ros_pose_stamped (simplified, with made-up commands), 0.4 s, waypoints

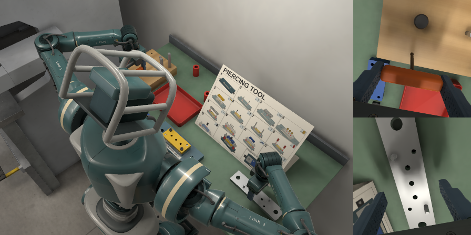R 324 -332 57, 0 -1 -100, -99 13 0, 76. L 399 373 152, 1 1 -100, 99 -11 1, 80. Base. Camera -225 -448 1160, 44 41 -80, 66 -75 -2
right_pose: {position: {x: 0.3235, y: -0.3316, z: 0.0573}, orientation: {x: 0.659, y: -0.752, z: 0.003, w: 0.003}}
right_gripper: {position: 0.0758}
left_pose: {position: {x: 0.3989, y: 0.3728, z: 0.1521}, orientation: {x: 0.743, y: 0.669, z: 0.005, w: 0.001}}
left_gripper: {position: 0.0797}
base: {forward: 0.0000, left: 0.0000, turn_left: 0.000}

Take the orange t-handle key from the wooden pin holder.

right_pose: {position: {x: 0.3236, y: -0.3317, z: 0.0572}, orientation: {x: 0.659, y: -0.752, z: 0.003, w: 0.003}}
left_pose: {position: {x: 0.3990, y: 0.3728, z: 0.1621}, orientation: {x: 0.743, y: 0.669, z: 0.005, w: 0.001}}
left_gripper: {position: 0.0697}
base: {forward: 0.0000, left: 0.0002, turn_left: 0.000}
